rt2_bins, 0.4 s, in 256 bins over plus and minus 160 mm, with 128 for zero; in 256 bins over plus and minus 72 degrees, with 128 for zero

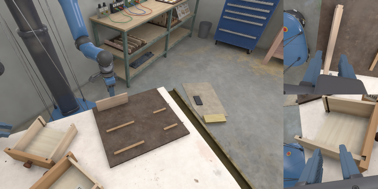R 443 -302 868, 27 72 -64, 94 -35 0, 34. L 495 207 864, 1 0 -100, 98 -21 1, 34. Base. Camera 1145 -55 1511, -57 42 -70, 60 80 0

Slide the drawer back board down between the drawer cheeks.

0 128 128 128 128 128 128 163 128 127 118 128 128 128 163 128 128 128
